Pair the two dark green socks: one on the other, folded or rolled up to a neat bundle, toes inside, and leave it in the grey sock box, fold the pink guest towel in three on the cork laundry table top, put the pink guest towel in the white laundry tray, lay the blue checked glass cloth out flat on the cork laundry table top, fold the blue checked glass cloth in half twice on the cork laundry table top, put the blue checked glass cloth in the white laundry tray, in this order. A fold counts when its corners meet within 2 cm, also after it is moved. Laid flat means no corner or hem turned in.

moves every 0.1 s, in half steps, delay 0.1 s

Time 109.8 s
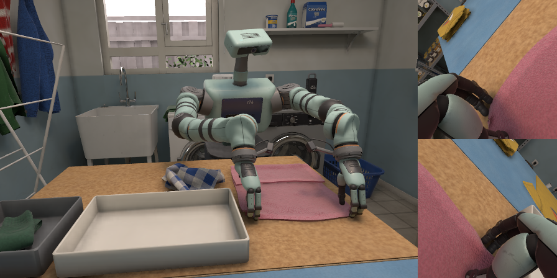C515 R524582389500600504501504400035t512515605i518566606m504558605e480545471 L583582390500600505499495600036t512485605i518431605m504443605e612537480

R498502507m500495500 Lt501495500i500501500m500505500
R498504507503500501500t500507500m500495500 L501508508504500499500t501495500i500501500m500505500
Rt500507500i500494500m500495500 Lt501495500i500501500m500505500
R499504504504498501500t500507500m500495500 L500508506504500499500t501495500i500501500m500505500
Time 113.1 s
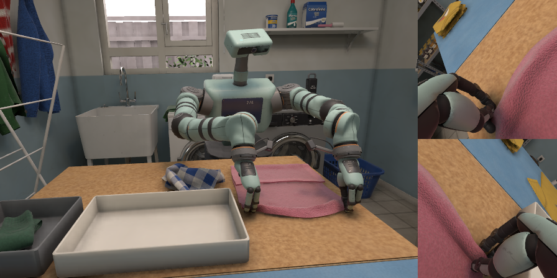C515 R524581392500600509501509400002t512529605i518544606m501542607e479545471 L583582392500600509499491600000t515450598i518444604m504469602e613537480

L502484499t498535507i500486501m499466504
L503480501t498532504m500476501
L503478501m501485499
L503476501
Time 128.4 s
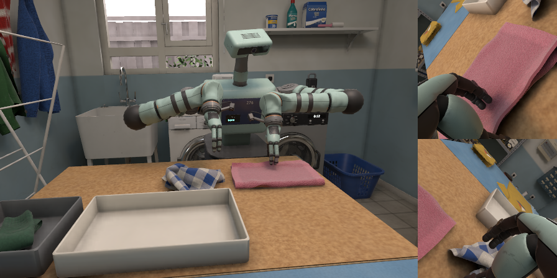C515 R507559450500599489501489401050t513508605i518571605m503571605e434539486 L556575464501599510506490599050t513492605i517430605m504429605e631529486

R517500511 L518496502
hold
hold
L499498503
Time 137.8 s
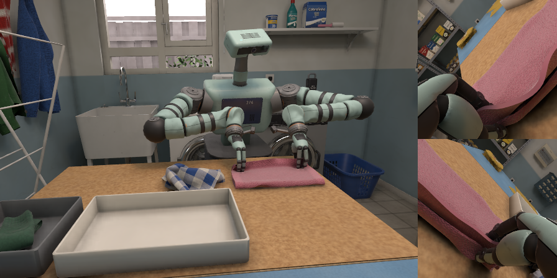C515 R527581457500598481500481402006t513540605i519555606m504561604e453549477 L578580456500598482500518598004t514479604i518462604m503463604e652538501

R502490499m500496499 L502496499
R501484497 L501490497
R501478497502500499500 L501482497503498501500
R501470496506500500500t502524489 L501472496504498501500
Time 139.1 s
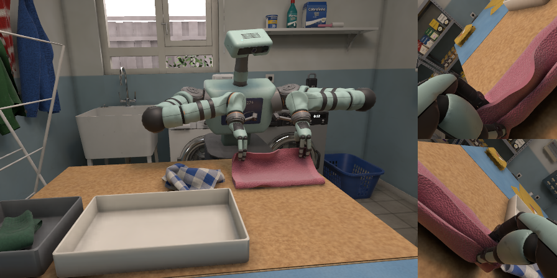C515 R527569453500600490501490401005t512540604i516555606m504560604e453539475 L578570454500600490499510600003t514478604i518462604m503463605e651529500

R500454483491502499500 L499454481489502500500
R501434472487500498500 L499432473485502499500
R500418464483500500500e506476498 L498418465483500500500
R499412456481500501500 L497410456480500499500
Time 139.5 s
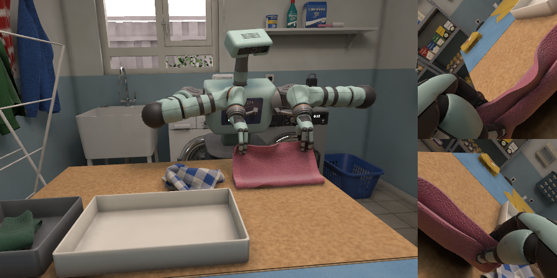C515 R527561449500599484500484401004t512540604i516555606m504560604e454534474 L578561449500599484500516599003t514478604i518462604m503463605e650526500

R497416450481500501500 L497412452480500499500
R496430436480498499500 L495428440483498500500
R494446419482494498500 L491444429483494500500
R490466408487494498500 L488464419485492499500
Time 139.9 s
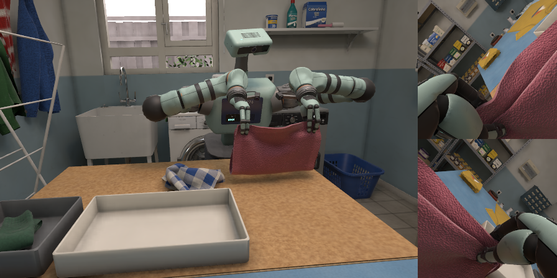C515 R527543437501596471501471404004t512541604i516555606m503560604e455530474 L577543437500596471499529596003t514477604i518462604m502463605e647520497

R487480405489492500500 L486480416489492500500
R488486402489492500500 L486486416489492500500
R488486402487492498500 L487486417489492500500
R488486402487492498500 L487486417489492498500
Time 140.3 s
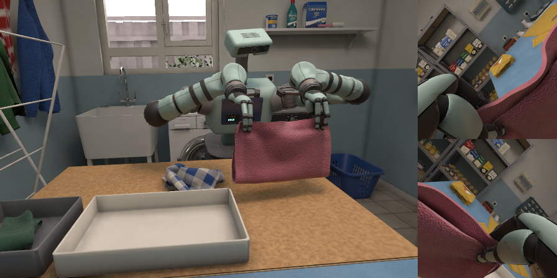C515 R525537415503593464506464407004t512541604i516556606m503560604e456534473 L575537418503593463494537593003t513477604i518461604m502463605e637521490

R488486402489492498500 L487488417489492498500
R489488404489492498500 L487488417489492500500
R491488410489492500500 L489488423489494500500e440498475
R491490429491492499500 L491490440491496499500e449496482
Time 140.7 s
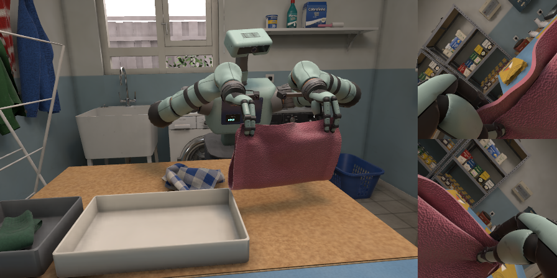C515 R522535392506590458511457410004t512541604i516556606m503560604e461534472 L572535399506590458488543590002t513477604i518461604m502463605e625522484

R495492451493494498500 L493492458491496499500e459500487
R497492475 L497494480
hold
hold
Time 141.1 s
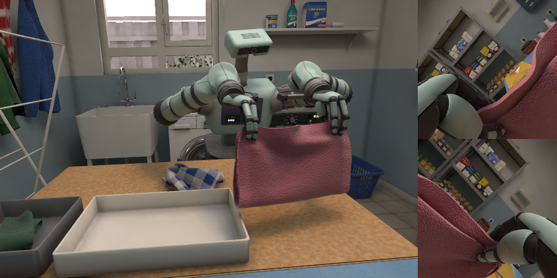C515 R520534380508589455514454412004t512541604i516556606m503560604e465532471 L571534388508588454486547587002t513477604i518461604m502463605e617521481

R501498504498500501500
hold
hold
hold
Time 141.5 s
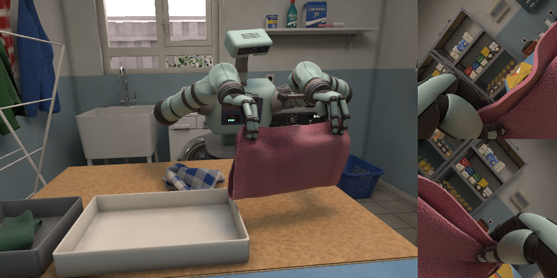C515 R521533380508588454514453413004t512541604i516556606m503560604e465532471 L571534388508588453486547587002t513477604i518461604m502463605e617521481

R499496504
B502494499
B505483496
B508470493
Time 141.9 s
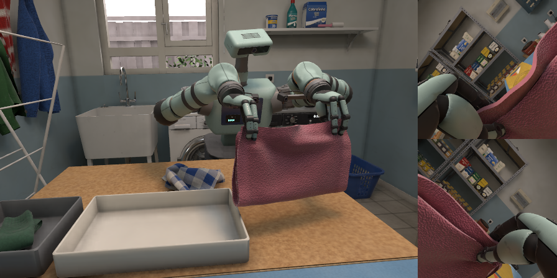C515 R520533380507588454514453413004t512541604i516556606m503560604e464532470 L570533388508588453486547587002t513477604i518461604m502463605e616521480

B510458490
B512449488
B514444487
B515442486
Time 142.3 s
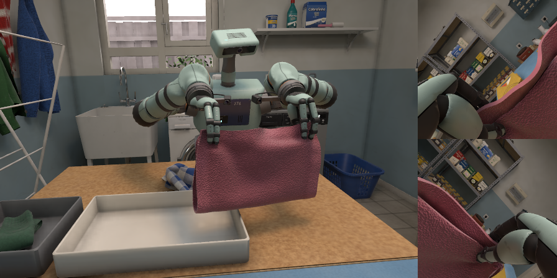C515 R497534374506588454511453412004t512541604i516556606m503560604e444532467 L547534381507588453489547587002t513477604i518461604m502463605e595521473

B515443487
B513447488
B511454489
B509463491
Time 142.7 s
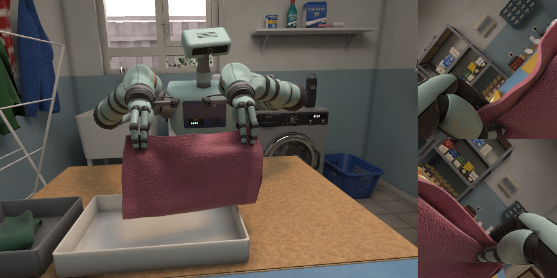C515 R464534368505588453508453412004t512541604i516556606m503560604e415532463 L514534373505588453492547588002t513477604i518461604m502463605e567521462

B507475494
B504488497
hold
hold
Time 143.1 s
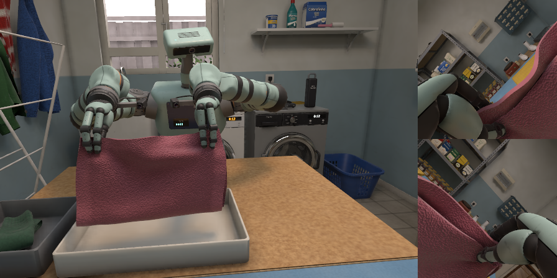C515 R447534365504588453506453412004t512541604i516556606m503560604e401532461 L498534369504588453494547588002t513477604i518461604m502463605e554521458

hold
hold
hold
hold
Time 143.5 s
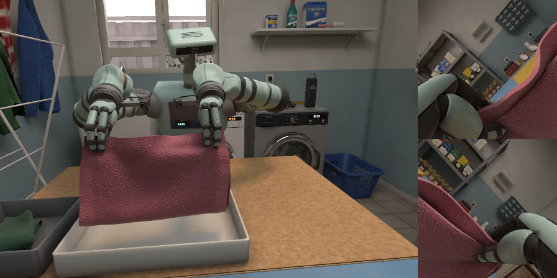C515 R449533366503588453506453412004t512541604i516556606m503560604e401532461 L499533370504588453494547588002t513477604i518461604m502463605e553521458

hold
hold
hold
hold
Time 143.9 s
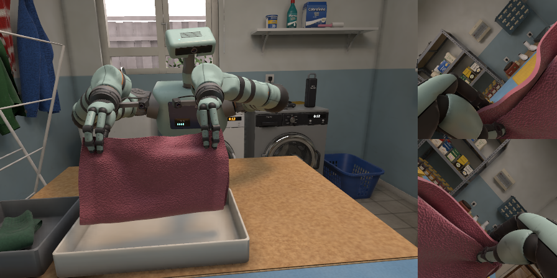C515 R449534366504588453506453412004t512541604i516556606m503560604e401532461 L499534369504588453494547588002t513477604i518461604m502463605e553521458

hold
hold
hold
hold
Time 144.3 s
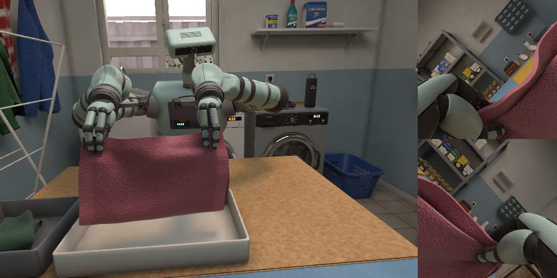C515 R449534366504588453506453412004t512541604i516556606m503560604e401532461 L499534369504588453494547588002t513477604i518461604m502463605e553521458

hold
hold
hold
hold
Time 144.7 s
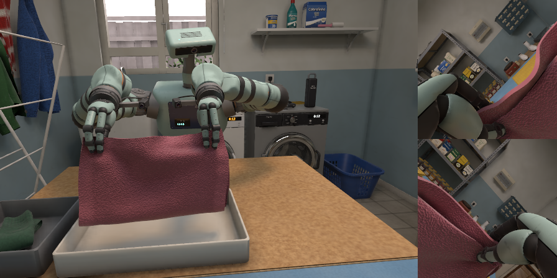C515 R449534366504588453506453412004t512541604i516556606m503560604e401532461 L499534369504588453494547588002t513477604i518461604m502463605e553521458

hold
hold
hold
R500512500496504499500 L502512493496504499500
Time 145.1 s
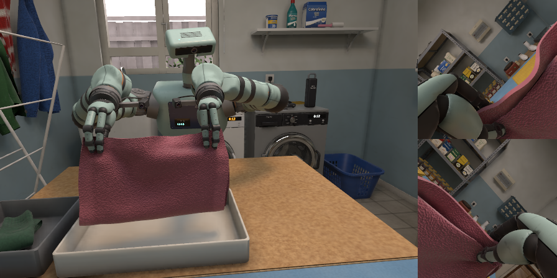C515 R449534366504588453506453412004t512541604i516556606m503560604e401532461 L499534369504588453494547588002t513477604i518461604m502463605e553521458

R501530496492506501500 L502530482492506501500
R503542490490508502500 L502542476490508502500
R502546489489510500500 L502548471489510500500
R501550491489510500500 L502550476491510499500
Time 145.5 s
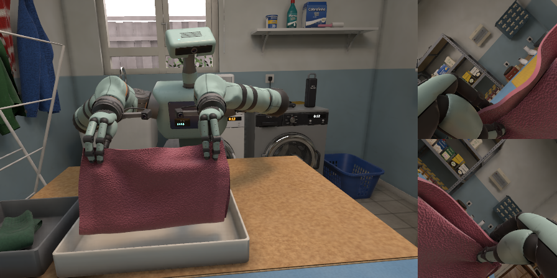C515 R449540364501586449503449414004t512541604i516556606m503560604e402537461 L499540365502586448497552586002t513477604i518461604m502463605e554525457

R501552497492508501500 L500550483492508501500
R498552511500504500500 L501550502500504500500
R497550522508498499500 L499550526509500501500e504520501
R496544531515494499500 L496544542515496501500
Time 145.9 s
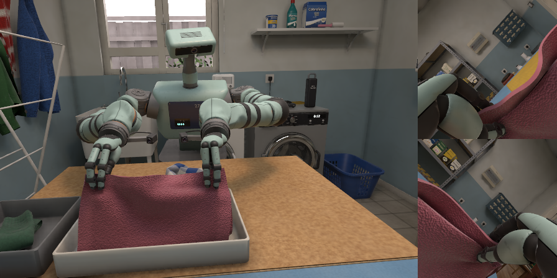C515 R449552363498584445498445416004t511541604i516556606m503560604e402545462 L499552361499584445502555584002t513477604i518461604m502463605e554532458

R497538537519494499500 L497538550519494499500
R495534540522494501500e483504506 L497536550519494499500
R497536537522494501500e483502506 L498536548520494501500
R498534535520496501500 L497534544520494501500
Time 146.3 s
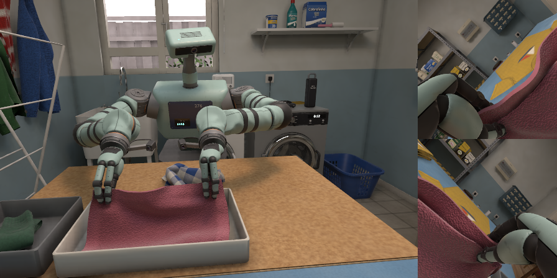C515 R448562370501590457502457410004t512541604i516556606m503560604e397548465 L498562371500590456499544590002t513477604i518461604m502463605e557536458

R498532535517496500500 L496532542519496499500
R496532536517496500500 L498532541519496499500
R496532536518496502500 L498532541518496502500
R499528532517496500500 L499528539515496501500
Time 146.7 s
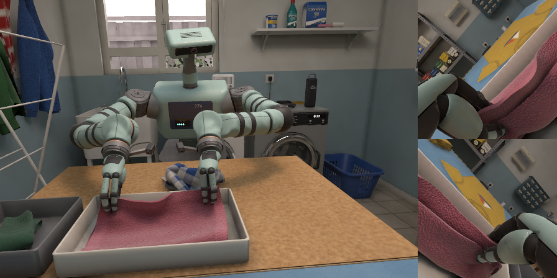C515 R447570378501595469505469405004t512541604i516556606m503560604e394550467 L498570381501595470495530595002t513477604i518462604m503463605e559539459

R499524526515498501500 L499524532515498499500e498502501
R499510515 L498512518
R500500506 L500500506
hold
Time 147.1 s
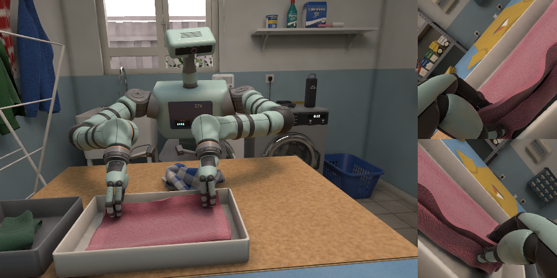C515 R447576383501598479507479402004t512540604i516555606m503560604e392551468 L497576387502598479494522597002t513478604i518462604m503463605e559539459

hold
L501496502501498502500
hold
L501496504500500500500
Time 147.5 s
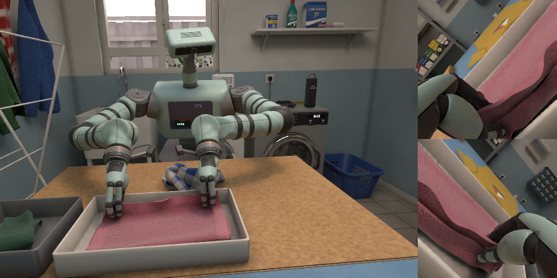C515 R447576383501598479507479402004t512540604i516555606m503560604e392551468 L497576387501598479493521598002t513478604i518462604m503463605e559539459

hold
Rt503519491i501482494 Lt501481494i498510495m501504497
Rt502504497i501490497m500498500 Lt501489498i500498500m501495500
Rt501486500i501500499m500499501 Lt500499500i500484502m501482501
Rt500481499i500504499 Lt499502501i500480502m501479502
Rt501481499m500500501 Lt499504501i499481500m501482500
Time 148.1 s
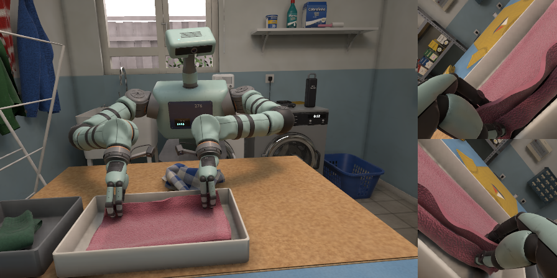C515 R447576383501598479507479402008t512536605i518554606m504559604e392551468 L497576387501598479493521598006t513476604i518457605m503457605e559539459

Ri500504500 Li499490499m501491499
Rt500496500 Li500497500m500498500
Lm500501500
hold
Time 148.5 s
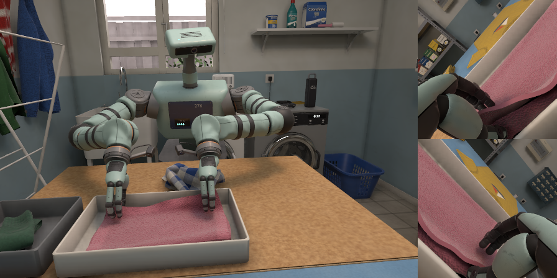C515 R447576383501598479507479402028t513518604i518559605m504559605e392551468 L497576387501598479493521598027t513480605i518440605m504440605e559539459

Li500501500
R501496504502498499500t500501500 L501496504502500499500
R501494508504498501500 L500494506504500501500
R500490511506500500500 L499492509507500502500
R499490509506500500500 L502490510507500502500
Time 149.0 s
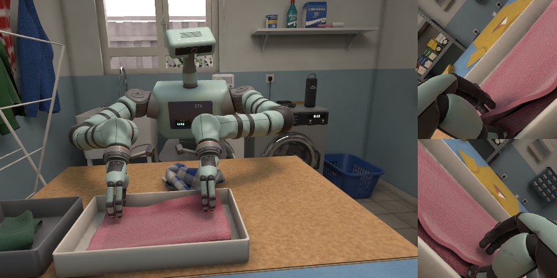C515 R447576384501598481508481402027t513520604i518559605m504559605e392551468 L497576388501598481493519598026t512480605i518441606m504442605e559539459

R500488511508500499500 L500488511509500501500
R499484515511500500500 L498484513509500501500
R499476520511500500500 L499476520509500501500
R500466523511500500500 L500466523511500500500
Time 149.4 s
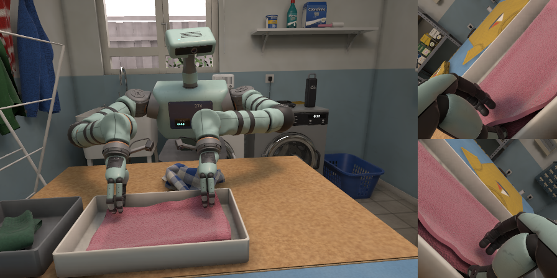C515 R447574386502599487507487401026t513520604i518559605m504559605e392549467 L497574390500599487493513599026t512480605i518441606m504442605e559537459

R499456528509500501500 L499456528509500501500
R498446530 L499446532504500501500
R498436535 L498436535502500499500
R498430541 L497430539
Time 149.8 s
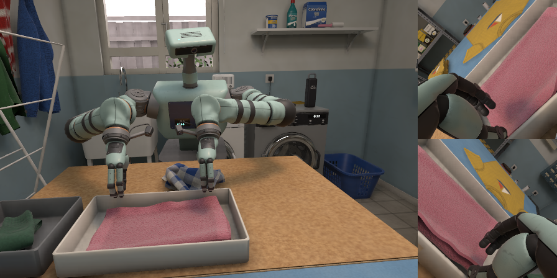C515 R446565392501600493507493401026t513520604i518559605m504559605e390544467 L497565396500600493493507599026t512480605i518441606m504442605e561532459

R494432547501498502500 L506432547502504499500
R488440553503494501500 L523440551502510499500
R481454558504486501500 L546454551502520499500
R473472561504480501500 L568472552504528499500
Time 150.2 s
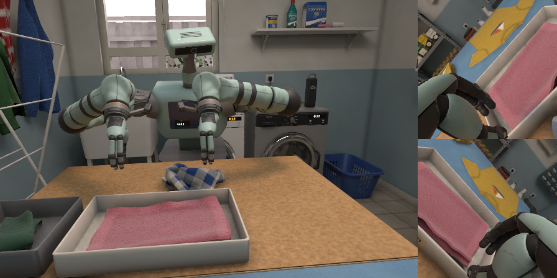C515 R444551402501600493509493401026t513520604i518559605m504559605e385536469 L499551405500600493497507600026t512480605i518441606m504442605e566524461

R469482562504478501500 L579482552506532500500
R468484563507476502500 L582486551508534499500
R468484563507476502500 L582486551506534498500
R468486563507478502500 L580486552506534498500
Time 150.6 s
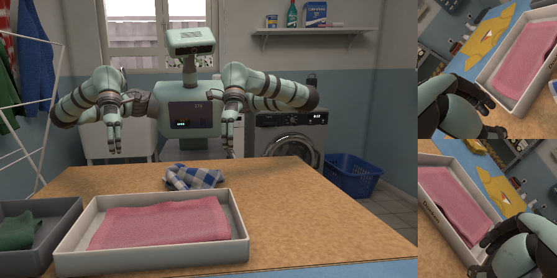C515 R438547415501600496526496403026t513520604i518559605m504559605e374533477 L515547416499600497520503598026t512480605i518441606m504442605e585524471

R471488555504480501500 L570488545506530498500
R478490540504484501500 L552490532504522501500
R487494524504490501500 L533494520504514501500
R495496510
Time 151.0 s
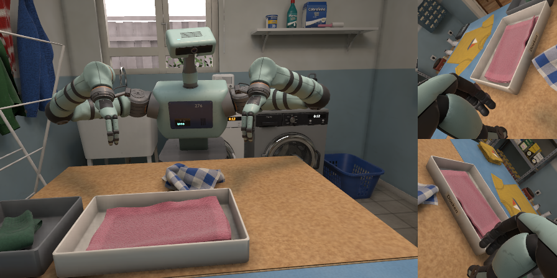C515 R432545427500600499540499408026t513520604i518559605m504559605e365531485 L530544426500600499541501591026t512480605i518441606m504442605e600524485

hold
hold
hold
R499496503 L492504507500506500500t500504500i500496500m500495500
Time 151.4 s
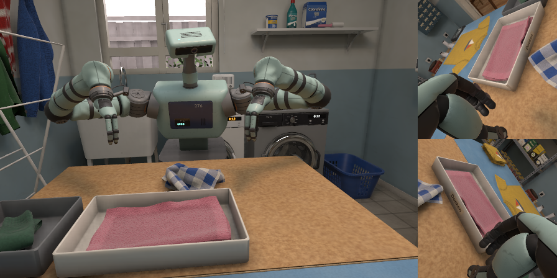C515 R432544428500600500541500409026t513520604i518559605m504559605e365531486 L531545427500600501543499590026t512480605i518441606m504442605e601524486

L485512512500512500500t500505500i500495500
L476520515498520501500
L466528519498526501500
L463530522499528498500
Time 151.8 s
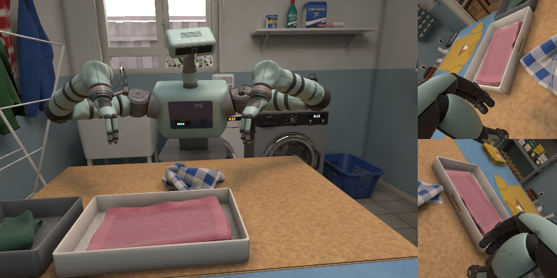C515 R431544428500600500541500409026t513520604i518559605m504559605e365531486 L528548428500600500551500586035t512484605i518437606m504437605e600526485

L463532522500530500500
L461532523500530500500
L461532523500530500500
L463532522500530500500
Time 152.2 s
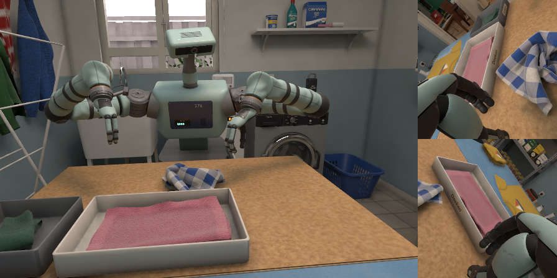C515 R431544428500600500541500409026t513520604i518559605m504559605e365531486 L520555433501600500569500572036t512485605i518436606m504437605e598532483

L466528519498526501500
L474522516498520501500
L481514513500514500500
L490504508501508502500
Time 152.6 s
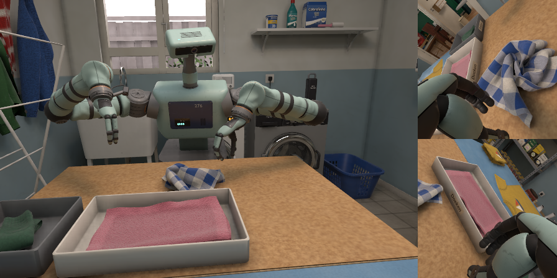C515 R431544428500600500541500409026t513520604i518559605m504559605e365531486 L512562437500600499582500557036t512485605i518436606m504437605e595538480

hold
L501498502500500500500
hold
R499498503
R496498501 L498496501
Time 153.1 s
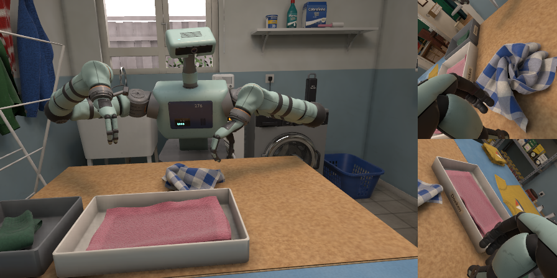C515 R431544428500600500541500409026t513520604i518559605m504559605e365531486 L511563437500600499584500554036t512485605i518436606m504437605e595539480

R492496501 L493496498 B499502502
R487496500500502500500 L488498496500502500500 B497503504
R485496501 L485498495 B496504505
R481496501498502501500 L480496492500502500500 B496505506
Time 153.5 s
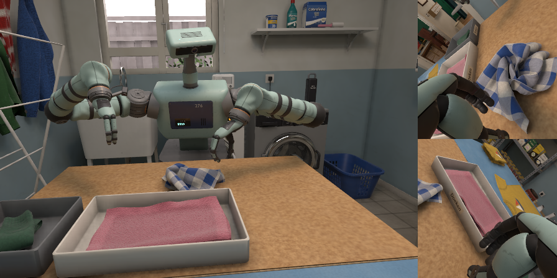C515 R431545428500600501541500409026t513520604i518559605m504559605e365531487 L511563437500600500584500554036t512485605i518436606m504437605e595540479

R474496499500504500500 L475496490500504500500 B495506507
R468498495500504500500 L471498485500504500500 B494507509
R466496495500504500500 L467496484498504501500 B493508510
R463496497500504500500 L465496485498504501500 B493509511
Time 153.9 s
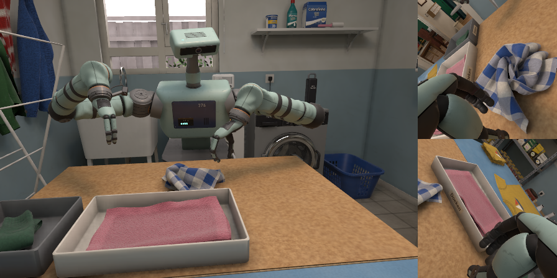C515 R431544428501600500541500409026t513520604i518559605m504559605e367531490 L511563437500600500584500554036t512485605i518436606m504437605e594540479

R461496497500504500500e487508517 L462496482500504500500 B492510512
R456498497500506500500e489508517 L456498480500504500500 B491510513
R453498494498506501500 L455498480498506501500 B491511513
R451496494498506501500 L453496481498506501500 B491511514
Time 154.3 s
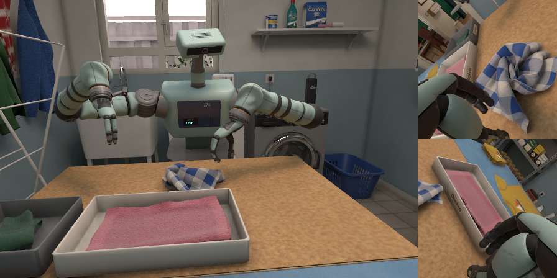C515 R431545428501600501541500409026t513520604i518559605m504559605e370531494 L511563437500600500584499554036t512485605i518436606m504437605e593541481

R449496495501506502500 L451496477498506501500 B490512515
R449498493501506502500 L451496475498506501500e445510471 B489512515
R449496493500506500500 L449496478500506500500 B489512515
R447496494500506500500 L449496478500506500500 B489512515
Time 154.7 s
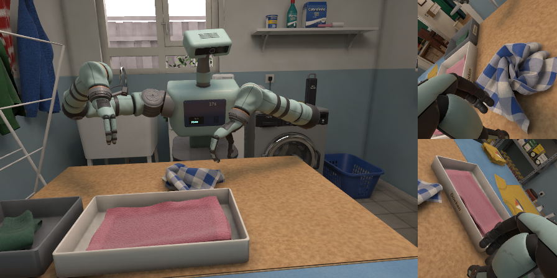C515 R431545428501600500541500409026t513520604i518559605m504559605e375530499 L510563437501600500584500554036t512485605i518436606m504437605e591542483

R447496494500506500500 L449496476498506501500 B490512515
R447496496498508501500 L449498478499506503500 B490512515
R449498493499508503500 L451498477498506501500 B490512516
R451498494501506502500 L454496478498506501500 B490512515
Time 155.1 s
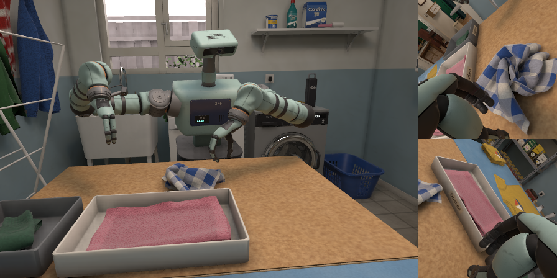C515 R430544428501600500541500409026t513520604i518559605m504559605e380528505 L510563437500600500584500554036t512485605i518436606m504437605e588541488

R452496496500504500500 L454496478498504501500 B490512514
R454496496500506500500 L455498480498504501500 B490511513
R456496497 L458496483498504501500 B491510513
R458496496498504501500e497510503 L462496484498504501500 B492509512
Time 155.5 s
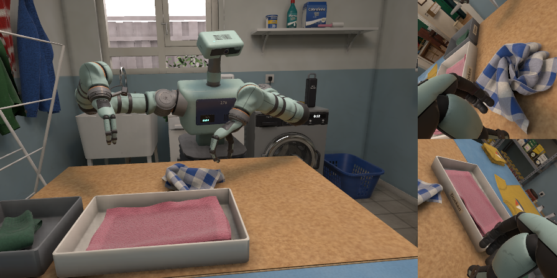C515 R431544428501600501541500409026t513520604i518559605m504559605e386526508 L510563437500600500584500554036t512485605i518436606m504437605e585540493

R464498496498506501500e499506503 L466496483498504501500 B493509511
R469498496e499502503 L469498484500504500500e454494496 B494508510
R473494501500504500500 L473492491498504501500 B494507508
R475502501 L478502491 B494506507
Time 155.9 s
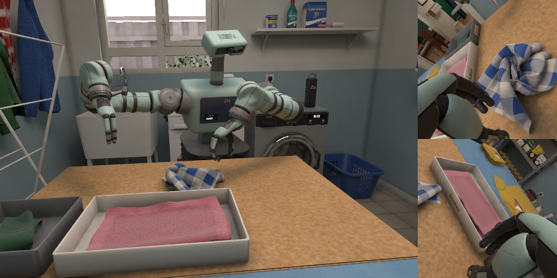C515 R431544428501600500541499409026t513520604i518559605m504559605e390526511 L510563437500600500584500554036t512485605i518436606m504437605e581537498

R478492497 L480492492498502501500 B496505506
R483496500501502502500 L486498497500502500500 B497504505
R490498502 L490498497 B498503503
R495496504498502501500 L496496499 B499501502
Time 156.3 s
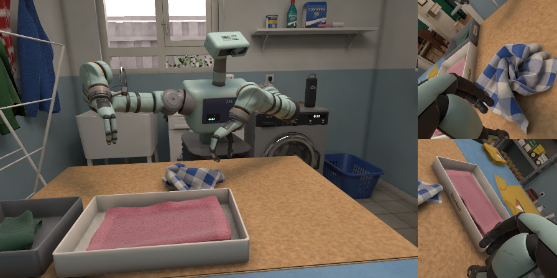C515 R431545428501600501541501409026t513520604i518559605m504559605e393526512 L510563437500600500584500554036t512485605i518436606m504437605e579537501

R499496503
R499498503500500500500
hold
hold
